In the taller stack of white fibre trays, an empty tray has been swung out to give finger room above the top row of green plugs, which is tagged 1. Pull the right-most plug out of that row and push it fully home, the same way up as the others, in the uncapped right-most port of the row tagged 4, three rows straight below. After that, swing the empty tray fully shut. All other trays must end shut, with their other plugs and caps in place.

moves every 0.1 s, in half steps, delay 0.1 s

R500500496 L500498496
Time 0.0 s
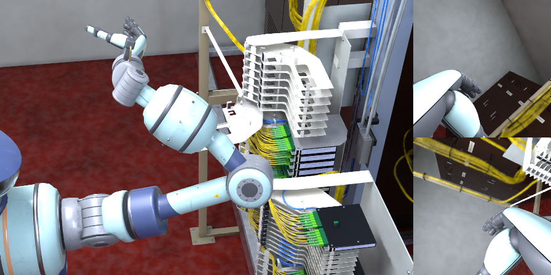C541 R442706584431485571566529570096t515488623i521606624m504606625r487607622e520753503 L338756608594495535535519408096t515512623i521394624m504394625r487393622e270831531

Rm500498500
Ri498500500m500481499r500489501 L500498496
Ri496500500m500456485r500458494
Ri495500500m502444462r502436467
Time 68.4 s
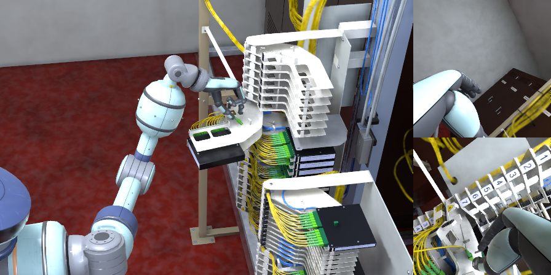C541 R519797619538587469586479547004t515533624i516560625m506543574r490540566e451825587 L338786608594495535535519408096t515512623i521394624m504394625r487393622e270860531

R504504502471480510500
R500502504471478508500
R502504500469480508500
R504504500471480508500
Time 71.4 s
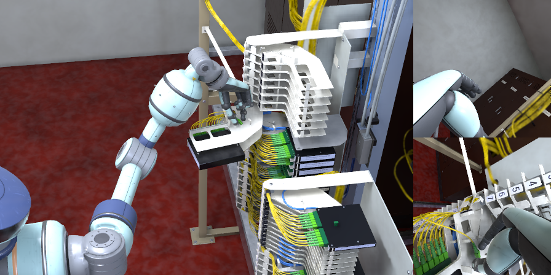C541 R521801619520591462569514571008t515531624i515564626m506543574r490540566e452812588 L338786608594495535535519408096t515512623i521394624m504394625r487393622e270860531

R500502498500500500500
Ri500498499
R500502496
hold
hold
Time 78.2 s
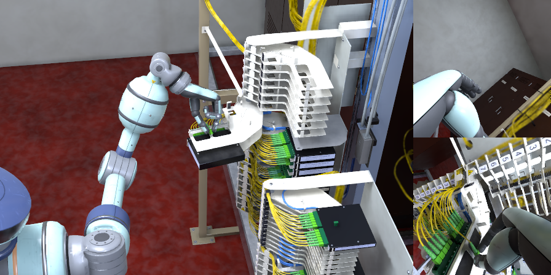C541 R501801607517584449596498528000t515537624i516557625m507544567r490541560e438823588 L338786608594495535535519408096t515512623i521394624m504394625r487393622e270860531

R500504498
R500504498
R500504500
R500504500
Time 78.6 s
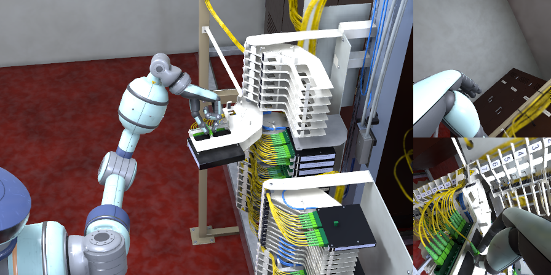C541 R501802608517584449596498528000t515537624i516557625m507544567r490541560e438824588 L338786608594495535535519408096t515512623i521394624m504394625r487393622e270860531

R500504498
hold
hold
hold
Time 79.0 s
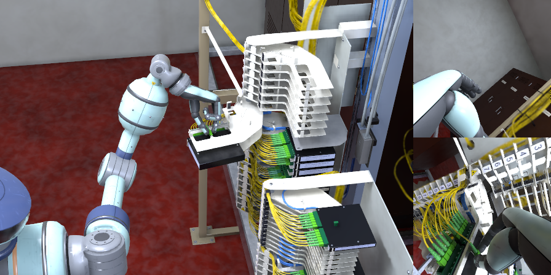C541 R501802608517584449596498528000t515537624i516557625m507544567r490541560e438825588 L338786608594495535535519408096t515512623i521394624m504394625r487393622e270860531

hold
R500500496
R500502496
hold
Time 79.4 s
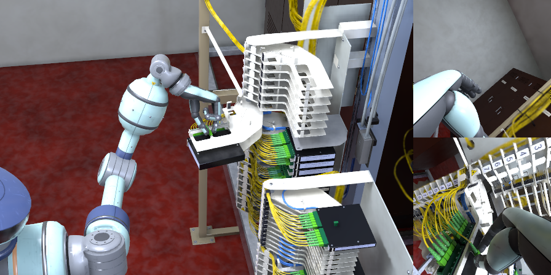C541 R501803608517584449596498528000t515537624i516557625m507544567r490541560e438825588 L338786608594495535535519408096t515512623i521394624m504394625r487393622e270860531

R500504496
hold
R502502498
hold
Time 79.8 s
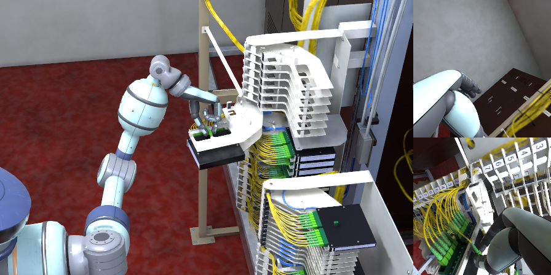C541 R501803608517584449596498528000t514537624i516557625m507544567r490541560e438825587 L338786608594495535535519408096t515512623i521394624m504394625r487393622e270860531

hold
R502502498496500498500
R502502498492500497500
R502504500486500497500
R500504502480500495500
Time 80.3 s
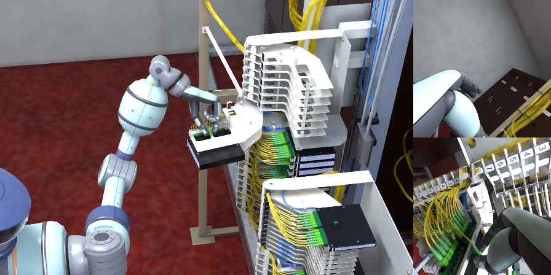C541 R501803608518581444596498528000t514537624i516557625m507544567r490541560e438826587 L338786608594495535535519408096t515512623i521394624m504394625r487393622e270860531

R500504502476502492500
R500504502474502492500m500500501
R500504502472500492500
R500504500474500492500t502502499
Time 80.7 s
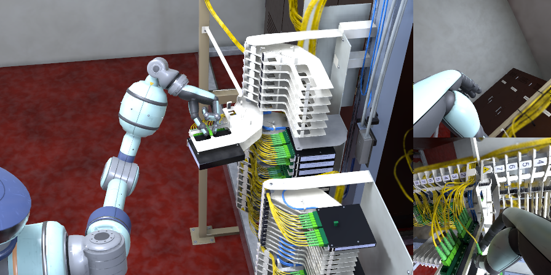C541 R501804609522567429596498528000t514537624i516557625m507543568r490541560e440829587 L338786608594495535535519408096t515512623i521394624m504394625r487393622e270860531

R500502498478500492500
R500502498482500495500
hold
R500500498498500500500
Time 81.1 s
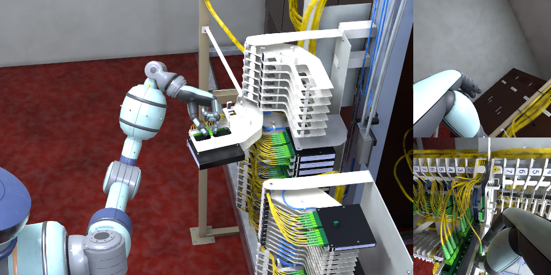C541 R501804609524556421596497528000t515536623i516557625m507543568r490541560e441831586 L338786608594495535535519408096t515512623i521394624m504394625r487393622e270860531

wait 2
R500498496t500503500i500497499
Rt501506499i501494498m500501499
Rm500501498r500501498
R500496496m500500497
R500492498m500500497r500501498
